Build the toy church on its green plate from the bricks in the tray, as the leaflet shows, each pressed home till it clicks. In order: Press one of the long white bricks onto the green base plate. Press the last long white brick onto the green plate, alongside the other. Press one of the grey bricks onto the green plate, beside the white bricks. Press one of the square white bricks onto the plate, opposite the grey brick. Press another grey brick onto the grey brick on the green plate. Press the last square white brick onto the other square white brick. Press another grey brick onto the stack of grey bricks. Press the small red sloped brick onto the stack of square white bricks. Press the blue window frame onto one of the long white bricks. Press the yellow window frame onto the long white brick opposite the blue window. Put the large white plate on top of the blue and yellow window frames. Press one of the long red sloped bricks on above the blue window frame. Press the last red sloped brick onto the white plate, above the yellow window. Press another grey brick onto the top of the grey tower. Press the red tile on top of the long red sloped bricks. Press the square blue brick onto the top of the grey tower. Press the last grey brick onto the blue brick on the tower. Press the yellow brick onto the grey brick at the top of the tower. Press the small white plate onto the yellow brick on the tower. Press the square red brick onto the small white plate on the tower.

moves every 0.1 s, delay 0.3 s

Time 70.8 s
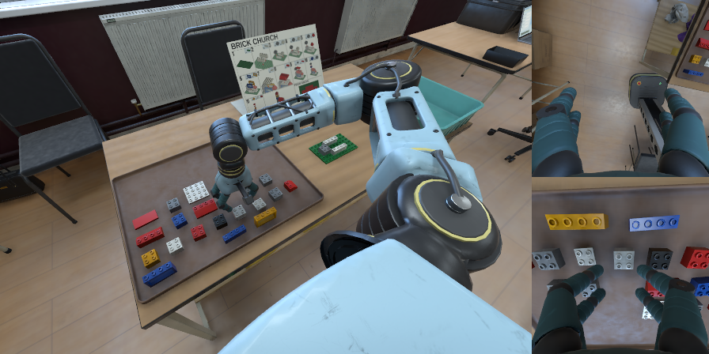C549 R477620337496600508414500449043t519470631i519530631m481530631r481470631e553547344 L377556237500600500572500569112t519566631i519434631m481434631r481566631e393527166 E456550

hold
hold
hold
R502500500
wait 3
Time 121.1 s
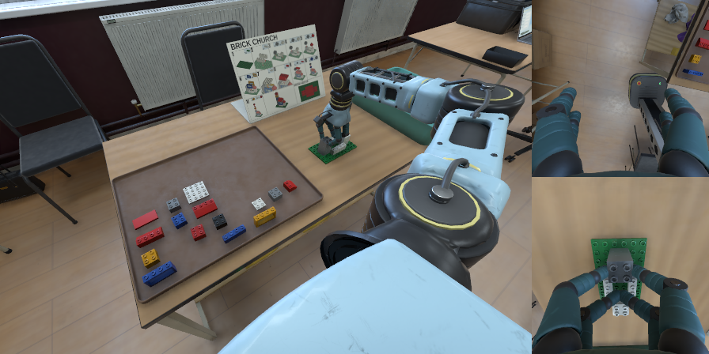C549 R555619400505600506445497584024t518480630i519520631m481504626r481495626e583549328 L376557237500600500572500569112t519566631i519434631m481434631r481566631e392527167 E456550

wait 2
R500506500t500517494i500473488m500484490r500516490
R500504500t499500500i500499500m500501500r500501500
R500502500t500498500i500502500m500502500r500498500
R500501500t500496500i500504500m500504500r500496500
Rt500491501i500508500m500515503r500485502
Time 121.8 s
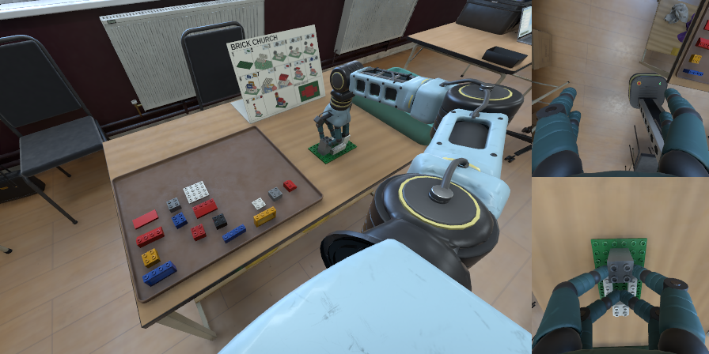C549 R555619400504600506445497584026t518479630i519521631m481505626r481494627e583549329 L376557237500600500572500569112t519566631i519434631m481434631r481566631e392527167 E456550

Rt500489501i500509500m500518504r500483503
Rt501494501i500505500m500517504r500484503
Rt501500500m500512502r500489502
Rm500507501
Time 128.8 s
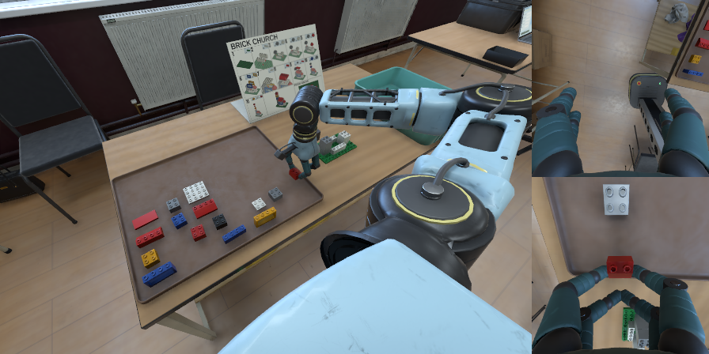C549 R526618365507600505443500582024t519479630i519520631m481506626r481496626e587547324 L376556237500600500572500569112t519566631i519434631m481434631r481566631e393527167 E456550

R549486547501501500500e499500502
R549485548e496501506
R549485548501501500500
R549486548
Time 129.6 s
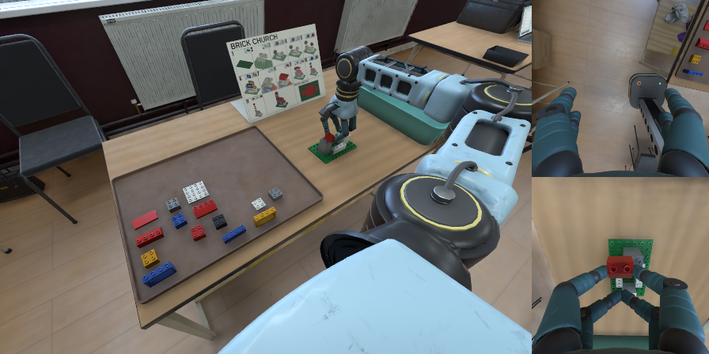C549 R558608396505600504444500583024t519480630i519520631m481506626r481496626e586547325 L376556237500600500572500569112t519566631i519434631m481434631r481566631e392527167 E456550

R520524519
R511524510
R504518504
hold
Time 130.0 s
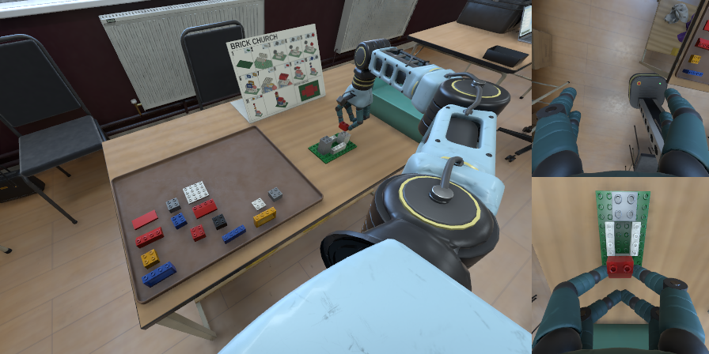C549 R572610410504600504444499583024t519480630i519520631m481506626r481496626e578549332 L376556237500600500572500569112t519566631i519434631m481434631r481566631e392527166 E456550

R500503499
hold
hold
hold
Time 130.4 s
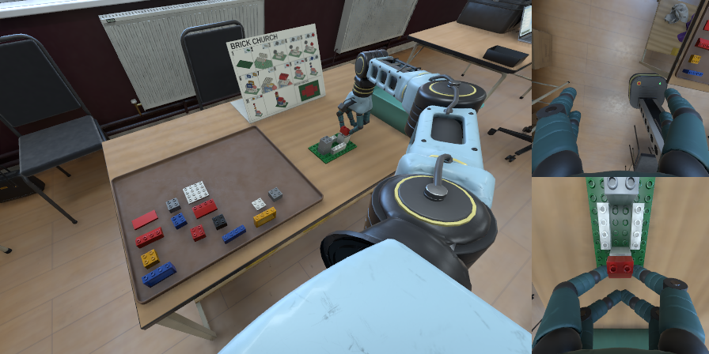C549 R575617413505600505444499583024t519480630i519520631m481506626r481496626e575551334 L376556237500600500572500569112t519566631i519434631m481434631r481566631e392527166 E456550

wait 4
R500500498501501500500
R500501499501502500500
R500501499
R500501499
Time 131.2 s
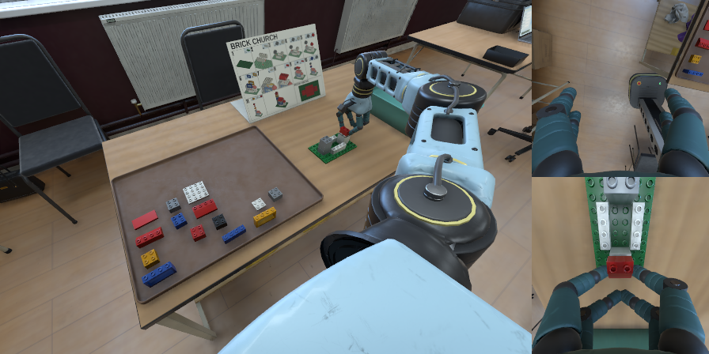C549 R575617413506600506444498583024t519480630i519520631m481506626r481496626e575551334 L376556237500600500572500569112t519566631i519434631m481434631r481566631e392527166 E456550

R500501499
R500501499
R500501499
hold
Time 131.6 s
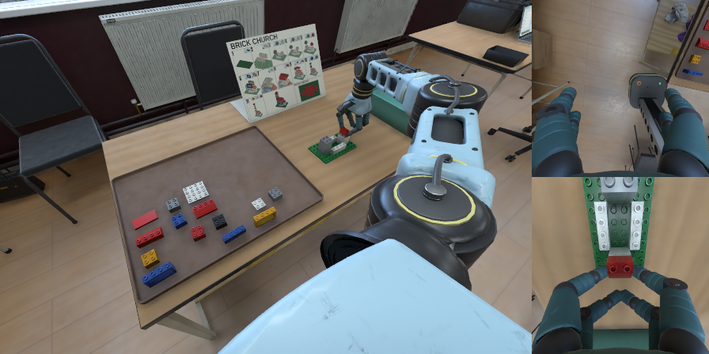C549 R575618413506600506445498584024t519480630i519520631m481506626r481496626e575551334 L376556237500600500572500569112t519566631i519434631m481434631r481566631e392527166 E456550

R500500498
hold
hold
hold
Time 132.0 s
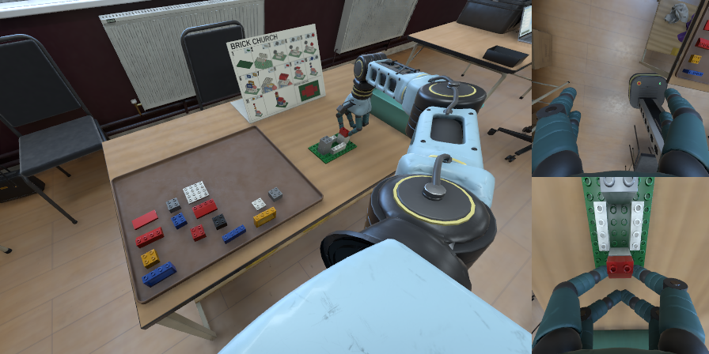C549 R575618413506600506445498584024t519480630i519520631m481506626r481496626e575551334 L376556237500600500572500569112t519566631i519434631m481434631r481566631e392527167 E456550

R500502499
R500504499
R500506499
R500508499
R500509499
R500509499
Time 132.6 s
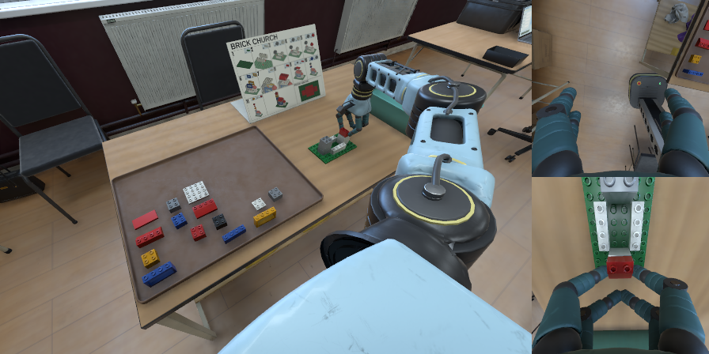C549 R575618413505600506445498584024t518480630i519520631m481506626r481496626e575551334 L376556237500600500572500569112t519566631i519434631m481434631r481566631e392527167 E456550

hold
R500508500
hold
hold
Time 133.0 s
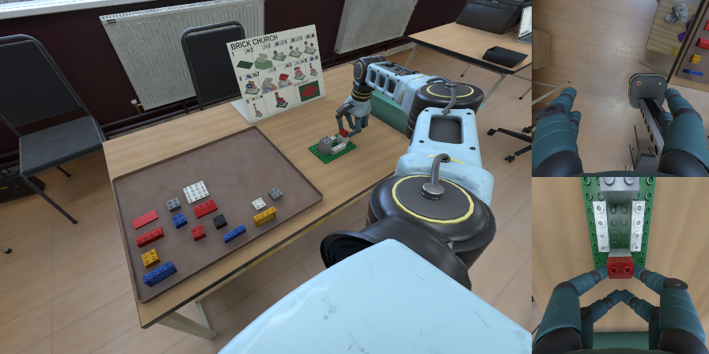C549 R575619413505600506446497584024t518480630i519520631m481506626r481496626e575552335 L376556237500600500572500569112t519566631i519434631m481434631r481566631e393527167 E456550

hold
R500506500t500517494i500473488m500483490r500516490
R500504500t500499500i500499500m500499500r500500499
R500502500t500498500i500502500m500502500r500498500
R500500500t500496500i500504500m500504500r500496500
Rt500491501i500508500m500515502r500485503
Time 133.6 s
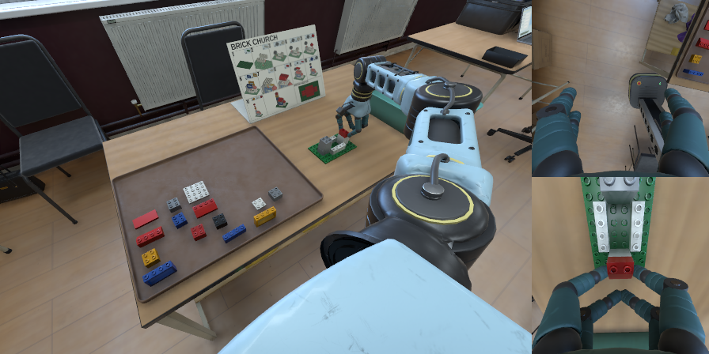C549 R575619413505600506446498584026t518479630i519521631m481506627r481495626e575552335 L376556237500600500572500569112t519566631i519434631m481434631r481566631e393527167 E456550

Rt500490501i500509500m500517503r500482504
Rt500494501i500505500m500516503r500483504
Rt500500501m500511502r500488502
Rt500502500
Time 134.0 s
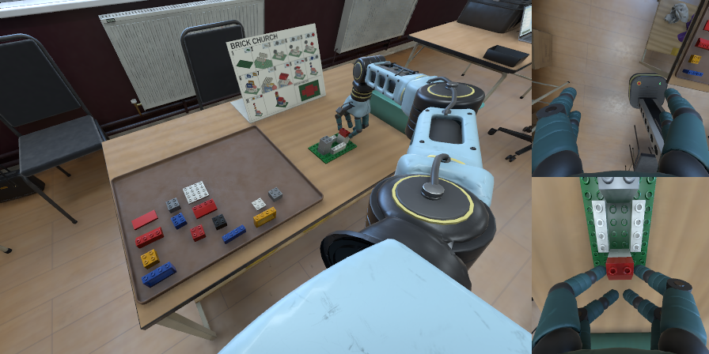C549 R574620413506600506445498584038t518472630i519527631m481514628r481487628e575551334 L376556237500600500572500569112t519566631i519434631m481434631r481566631e392527166 E456550

Rm500504501
R500493499
R500483498r500498500
R494473493
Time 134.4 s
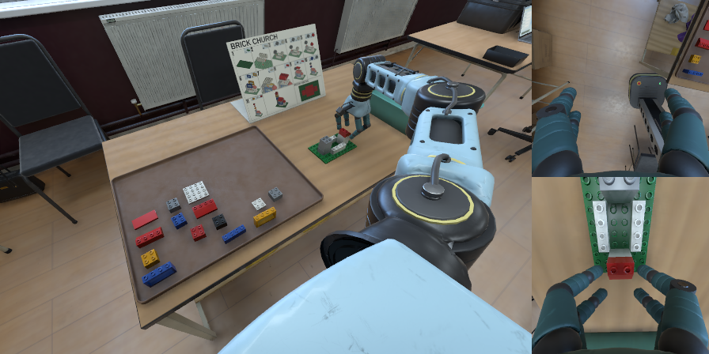C549 R574620413506600506445498584044t518470631i519530631m481528631r481472631e575551334 L376556237500600500572500569112t519566631i519434631m481434631r481566631e392527166 E456550

R484467484
R471469473
R460478463
R453488456499500501500
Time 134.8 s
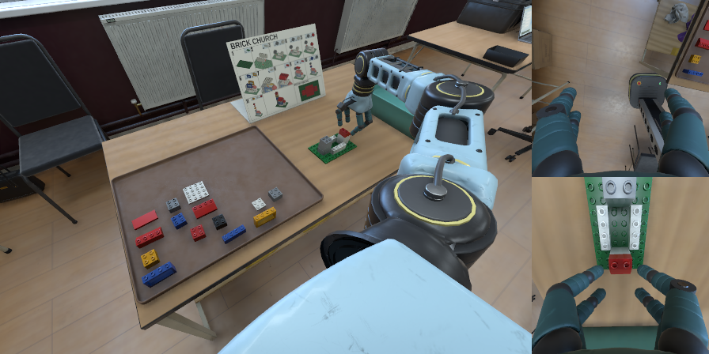C549 R573614412506600506445498584043t518470631i519530631m481529631r481471631e576550333 L376556237500600500572500569112t519566631i519434631m481434631r481566631e392527166 E456550

R449496452
R448501451e512500488 Le500499500
R448503451498499501500
R447503451498499502500
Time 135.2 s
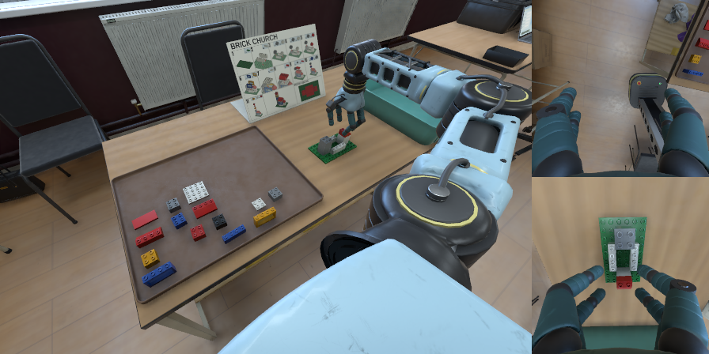C549 R558607398506600507446497584043t518470631i519530631m481529631r481470631e586547325 L376556237500600500572500569112t519566631i519434631m481434631r481566631e392527167 E456550

R448503451
R447503451498500502500
R447503451
R447504451497500502500
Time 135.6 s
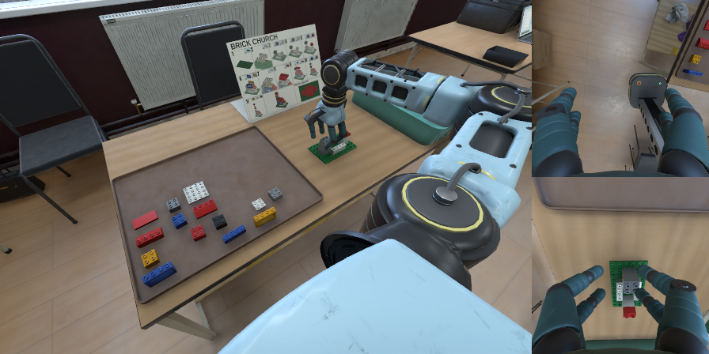C549 R542608384505600507445497583043t518470631i519530631m481529631r481470631e588547322 L376556237500600500572500569112t519566631i519434631m481434631r481566631e392527167 E456550

R448504451
R448504451
R448503451
R447503451498499501500
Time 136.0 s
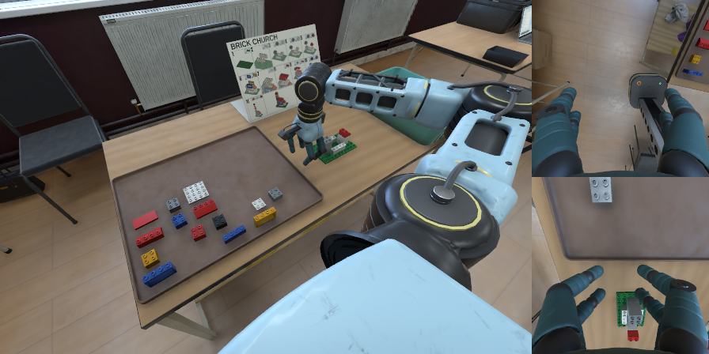C549 R524609369504600505445498584043t518470631i519530631m481529631r481470631e587547324 L376556237500600500572500569112t519566631i519434631m481434631r481566631e392527167 E456550

R447503451
R448504451498500502500e461504527
R448504451e456506525
R448503451e450504525
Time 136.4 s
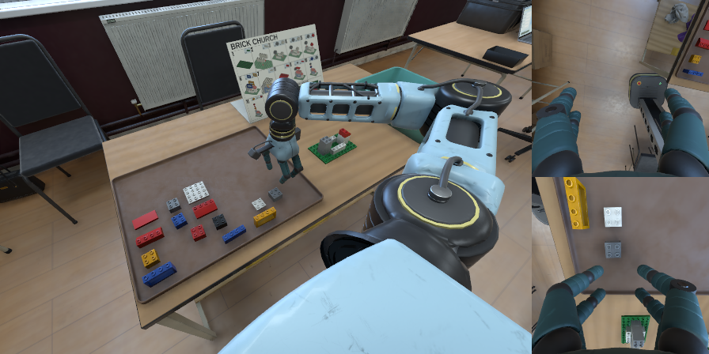C549 R506610353504600504445499583043t518470631i519530631m481529631r481470631e580549331 L376556237500600500572500569112t519566631i519434631m481434631r481566631e393527167 E456550

R448503451498499501500
R448503451
R448503451
R448503451499500502500
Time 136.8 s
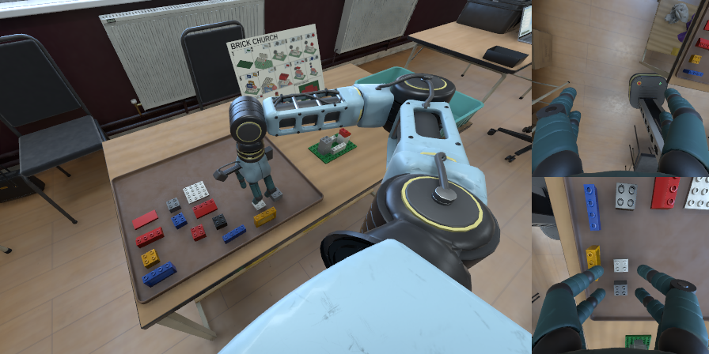C549 R488611337503600503445499584043t518470631i519530631m481529631r481470631e565551340 L376556237500600500572500569112t519566631i519434631m481434631r481566631e393527167 E456550

R448503451499500502500
R448504451498500502500
R448504451e432506492
R449503451e433505486
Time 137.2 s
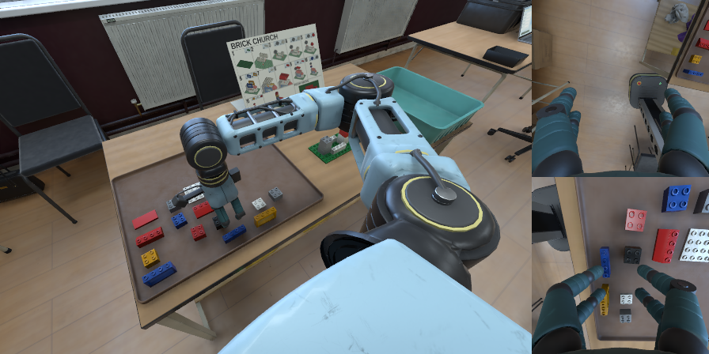C549 R471612321502600502444499583043t518470631i519530631m481529631r481470631e544553345 L377556237500600500572500569112t519566631i519434631m481434631r481566631e393527167 E456550

R450503452499499502500e436504481
R454503456e443505478
R459503461499500502500e451504477
R467503468
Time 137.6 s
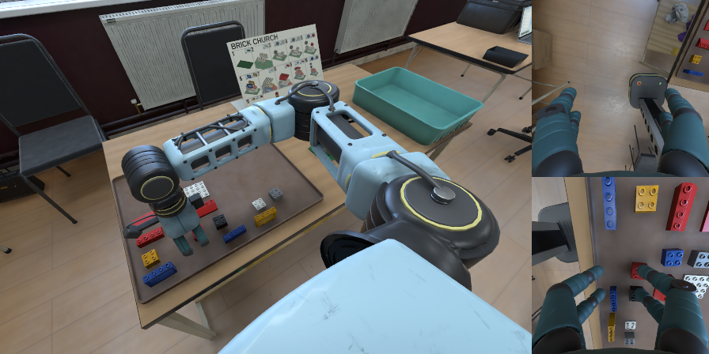C549 R453614305502600501445500583043t518470631i519530631m481529631r481470631e521556344 L377557237500600500572500569112t519566631i519434631m481434631r481566631e393527167 E456550

R476505476
R485505485
R493503492
hold
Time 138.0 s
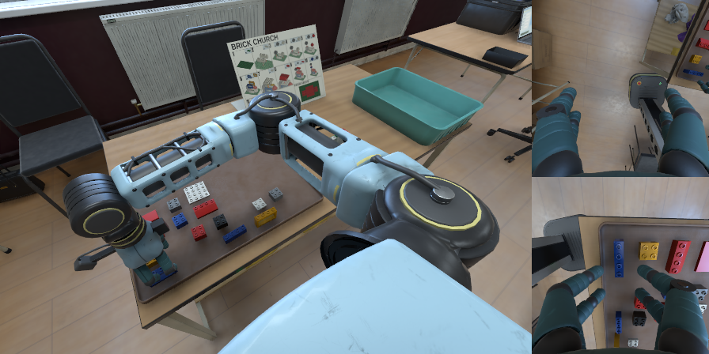C549 R439615292501600500444500583043t518470631i519530631m481529631r481470631e503557336 L377557237500600500572500569112t519566631i519434631m481434631r481566631e393527167 E456550

hold
hold
hold
hold
R502500500
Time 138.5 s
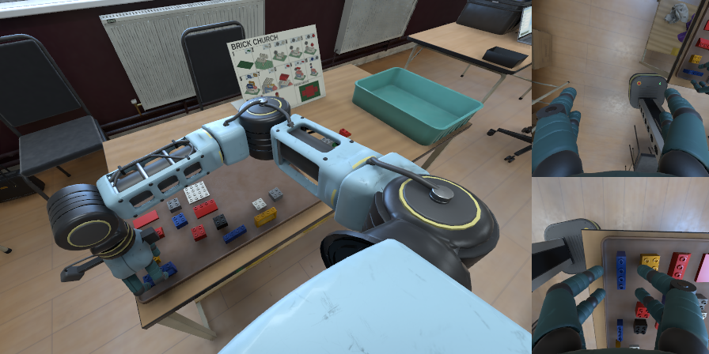C549 R436616290500600500444500583043t518470631i519530631m481529631r481470631e499558333 L377557237500600500572500569112t519566631i519434631m481434631r481566631e393527167 E456550

R502500501
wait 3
R502505500t500505500i500495500m500495500r500504500
R502510501
R502513501m500495500
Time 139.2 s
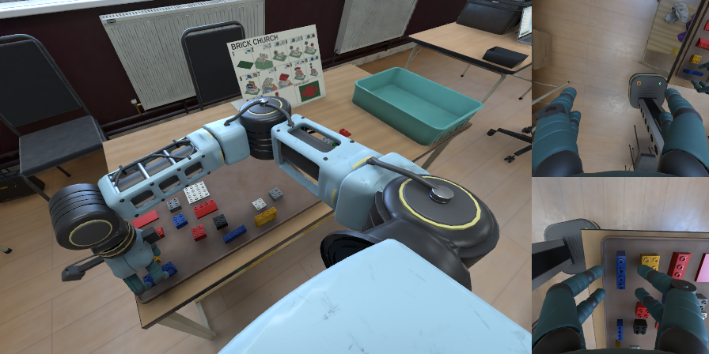C549 R436616290500600500444500583043t518470631i519530631m481529631r481470631e499558334 L377557237500600500572500569112t519566631i519434631m481434631r481566631e393527167 E456550

R502513501t500505500i500495500m500495500r500504500
R502512501i500495500m500495500r500504500
R502510500t500504500m500495500r500504500
R501508500t500504500i500495500m500495500r500504500
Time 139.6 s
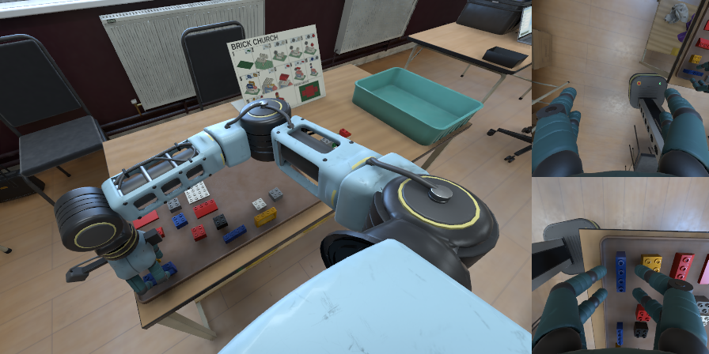C549 R436619290500600500444500583035t518475631i519526631m481525631r481474631e499559334 L377557237500600500572500569112t519566631i519434631m481434631r481566631e393527167 E456550

R501506499t500504500i500495500m500495500r500504500
R501504500t500504500m500495500r500504500
Rt500504500i500496500m500495500r500504500
Rt500504500i500496500m500495500r500504500
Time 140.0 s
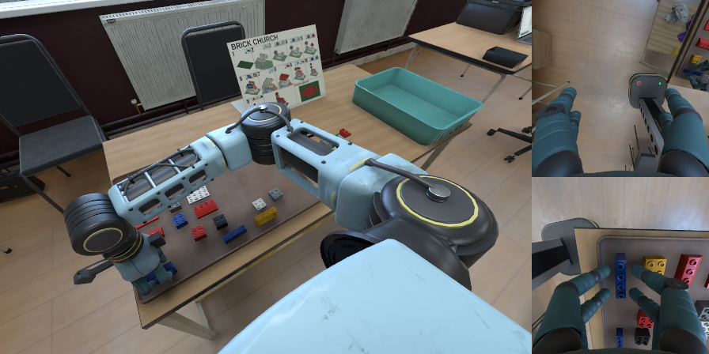C549 R437623290500600500444500583025t518480631i519521631m481519631r481478631e500561333 L377557237500600500572500569112t519566631i519434631m481434631r481566631e393527167 E456550

Rt500504500i500496500m500495500
Rt500504500i500496500m500495500r500504500
R501498500t500505498i500492497m500491497r500508498
R501493500t500517491i500474486m500474485r500526487
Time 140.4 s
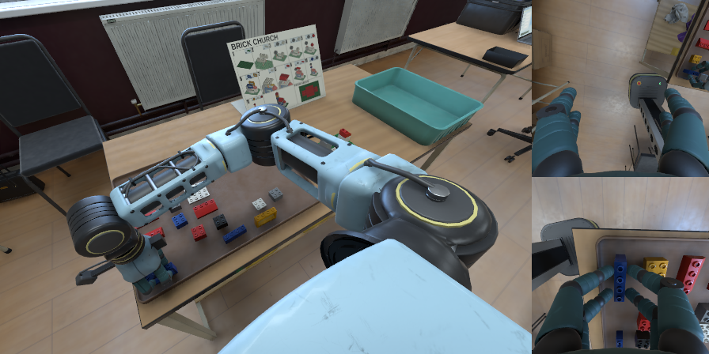C549 R437624290500600500444500583015t518485631i519516631m481514631r481482631e500562333 L377557237500600500572500569112t519566631i519434631m481434631r481566631e393527167 E456550

R501486500t500527483i500461472m500461470r500539473
R502478500t500529481i500458467m500458464r500542468
R502475500t500528482m500459465r500541469
R502481500t500527483r500540470
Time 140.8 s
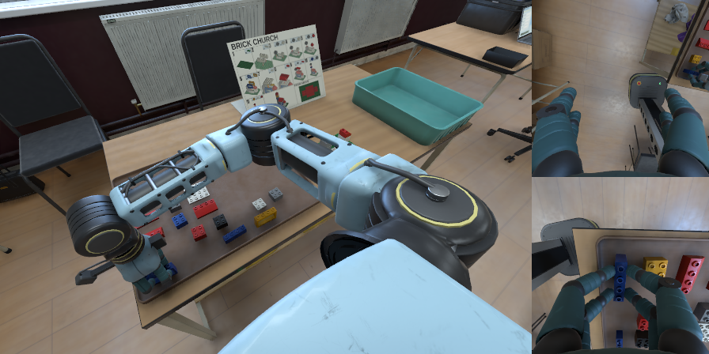C549 R437623290500600500444500583010t518488630i519513630m481511631r481485630e500561333 L377557237500600500572500569112t519566631i519434631m481434631r481566631e393527167 E456550

hold
hold
hold
hold
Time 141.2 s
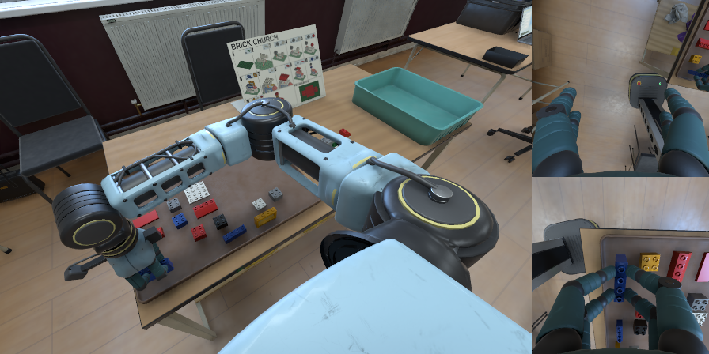C549 R437615290500600500444500583008t518489629i519513630m481511631r481486630e500558334 L377557237500600500572500569112t519566631i519434631m481434631r481566631e393527167 E456550

R507496505
R515492511
R527491522e527491517
R537492531
R546493538
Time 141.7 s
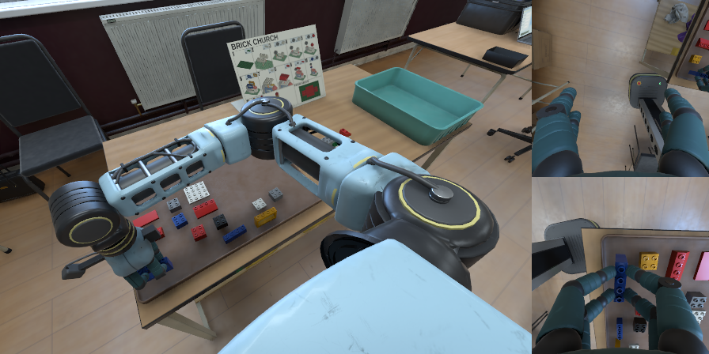C549 R437615291500600500444500583008t518489629i519513630m481511631r481486630e500558334 L377557237500600500572500569112t519566631i519434631m481434631r481566631e393527167 E456550

R552493542500499499500
R554493544501499499500
R555494545
R555494546
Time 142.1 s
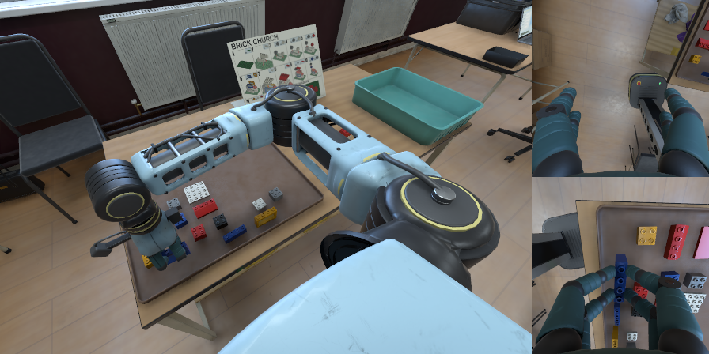C549 R450612301499600500444500583008t518489629i519513630m481511631r481486630e518555343 L377557237500600500572500569112t519566631i519434631m481434631r481566631e393527167 E456550

R555494546
R555493546501499499500
R555493545
R556493545
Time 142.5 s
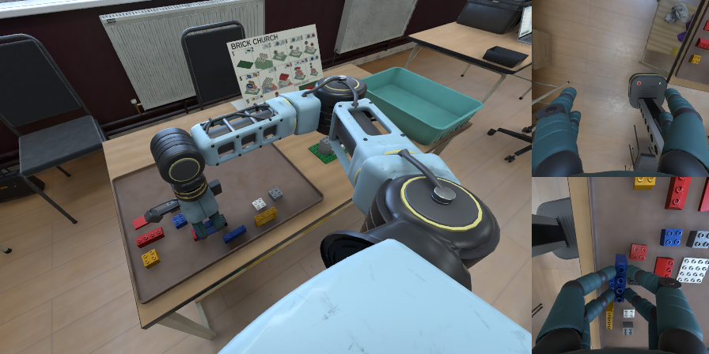C549 R465610315499600501443499583008t518489629i519513630m481511631r481486630e536554346 L377557237500600500572500569112t519566631i519434631m481434631r481566631e393527166 E456550

R555493545
R555493545t500526484m500458465
R555493545501499499500
R555493546
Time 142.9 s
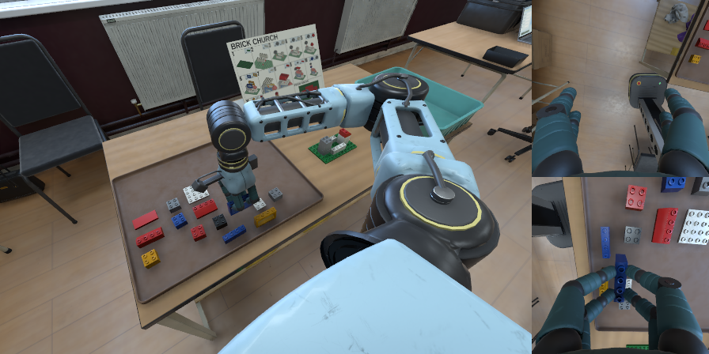C549 R484608330499600501443499582008t518489629i519513630m481511631r481486630e560551342 L377556237500600500572500569112t519566631i519434631m481434631r481566631e393527166 E456550

R555493546
R555494546
R555493545
R555493545502499500500e522498478
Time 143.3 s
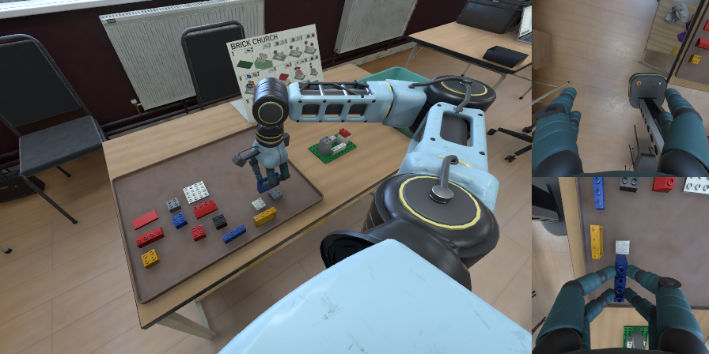C549 R502605345499600501442498581008t518488629i519513630m481511631r481486630e578549332 L376556237500600500572500569112t519566631i519434631m481434631r481566631e393527167 E456550

R555493545e517500482
R555493545e513502486
R555493545
R555493545
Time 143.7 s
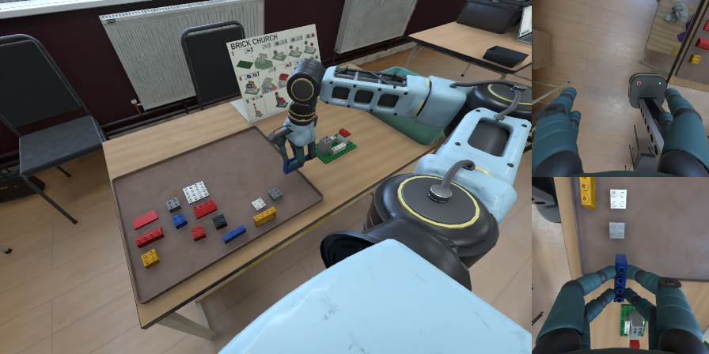C549 R520603361499600502442498581008t518488629i519513630m481511631r481486630e588546323 L376556237500600500572500569112t519566631i519434631m481434631r481566631e393527167 E456550

R555493545
R555495545502499499500
R554499545
R550510541
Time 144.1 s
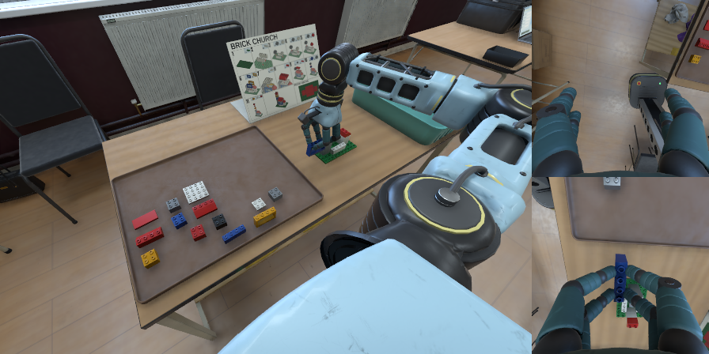C549 R538601376498600502441497581008t518488629i519513630m481511631r481486630e591547319 L376556237500600500572500569112t519566631i519434631m481434631r481566631e392527167 E456550

R544522535
R531532524
R518536514
R508533505
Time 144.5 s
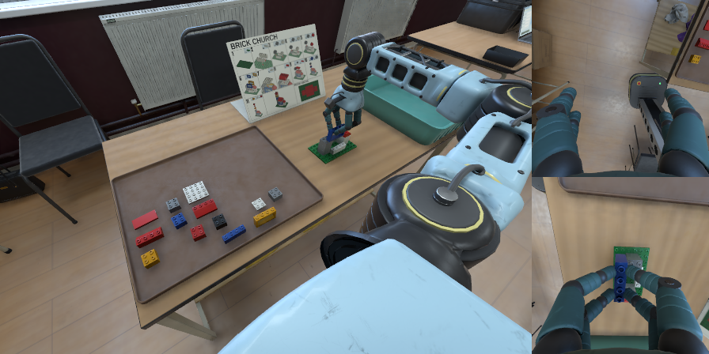C549 R558602393498600502441497580008t518488629i519513630m481511631r481486630e589547322 L376556237500600500572500569112t519566631i519434631m481434631r481566631e392527167 E456550

R503526501
R501515499
Rt500526485m500458464
hold
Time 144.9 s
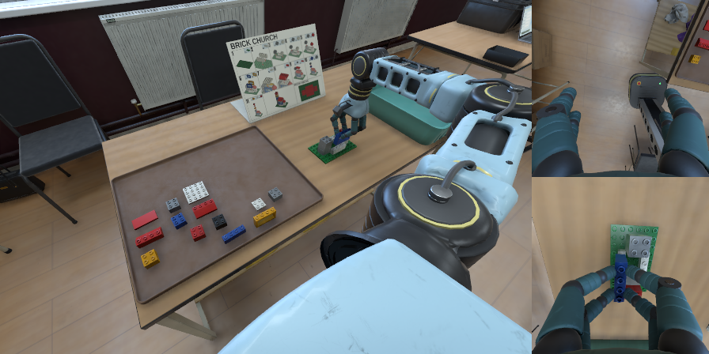C549 R564612398499600503441497580008t518488629i519513630m481511631r481486630e587547323 L376556237500600500572500569112t519566631i519434631m481434631r481566631e392527166 E456550

hold
hold
hold
hold
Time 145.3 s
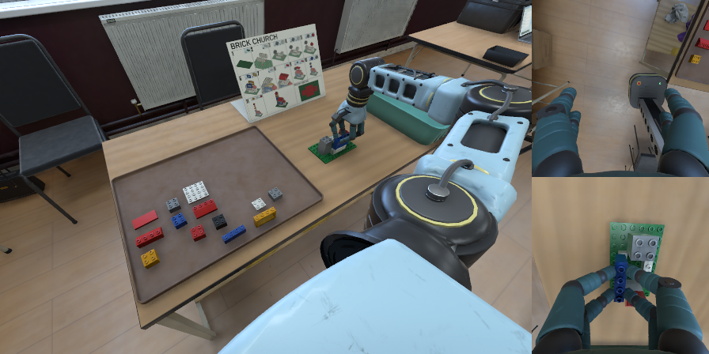C549 R564616398499600504440497580008t518488629i519513630m481510631r481486630e587548324 L376556237500600500572500569112t519566631i519434631m481434631r481566631e392527167 E456550

R499499499
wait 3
R500500500501499500500
R499501502
R499502502
R500502501
R500502500
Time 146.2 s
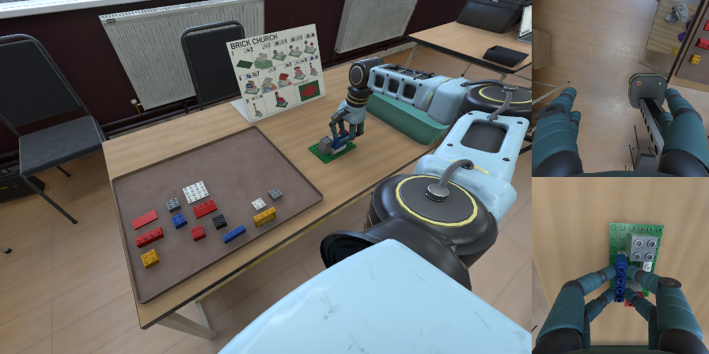C549 R564616398499600504440496580008t518488629i519513630m481510631r481486630e587548324 L376556237500600500572500569112t519566631i519434631m481434631r481566631e392527167 E456550

hold
R500501499
hold
hold
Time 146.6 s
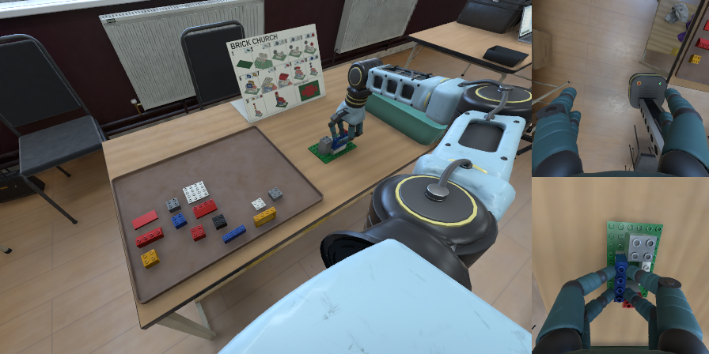C549 R564617399499600504440496580008t518488629i519513630m481510631r481486630e586548324 L376556237500600500572500569112t519566631i519434631m481434631r481566631e392527167 E456550

hold
R500501498
R500503498
R501505499
R501507499
R500508499t500525486m500458463
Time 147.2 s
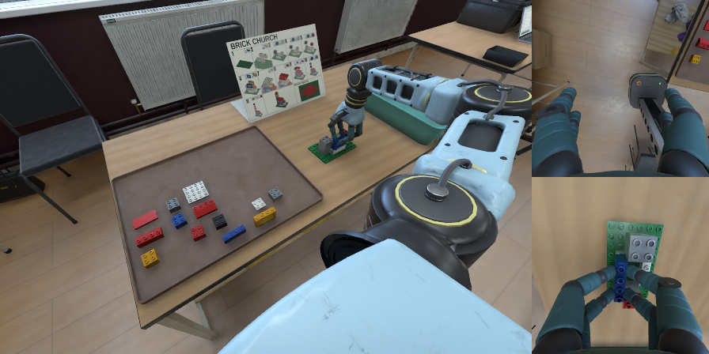C549 R564618399499600504440496580008t518488629i519513630m481510631r481486630e586548325 L376556237500600500572500569112t519566631i519434631m481434631r481566631e392527167 E456550

R500509499
hold
hold
Rt500527483i500459468m500459466
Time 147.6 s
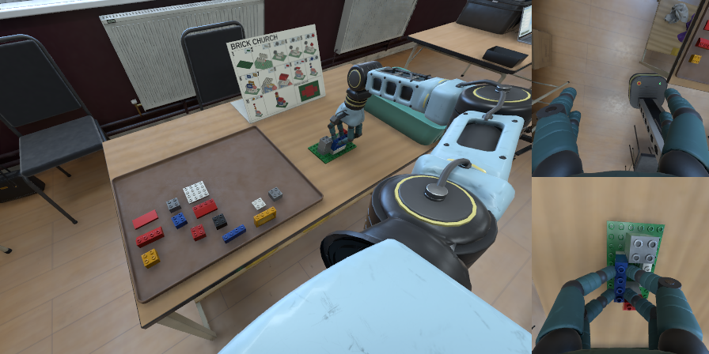C549 R564619399499600505440496580008t518488629i519513630m481510631r481486630e586548325 L376556237500600500572500569112t519566631i519434631m481434631r481566631e393527167 E456550

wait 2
R501505499t500515493i500476487m500476486r500523488
R501503499t500500501i500499500m500499500r500499500
R501501499t500498500i500502500m500502500r500498500
R500500499t500496500i500504500m500504500r500496500
Rt500494500i500505500m500509500r500494500
